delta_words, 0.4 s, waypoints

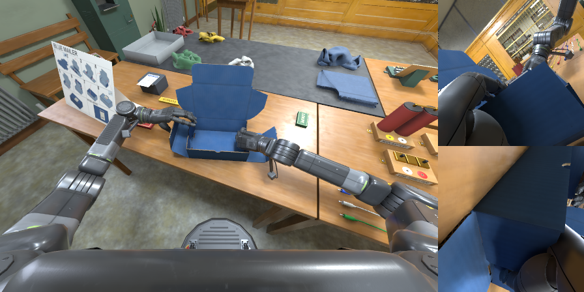R 113 515 402, 6 57 82, -100 3 5, 0, tips 15 37 124, 18 50 125, 4 50 124, -13 48 121, -27 48 109. L -144 462 404, 70 72 -5, -72 70 4, 96, tips 15 13 123, 20 -104 125, 4 -107 125, -13 -106 122, -28 -103 103. Base. Head 0 53. Camera 548, 0 82 57, 100 0 0

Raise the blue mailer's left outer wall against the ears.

R right 1 down 3 tipaway 0t505530487i501484493m500498499r501496498l501499500 L right 25 up 21 near 2 tipright 6t500498500i500498500m499500500r500500500l500499499 B500500500 E501499
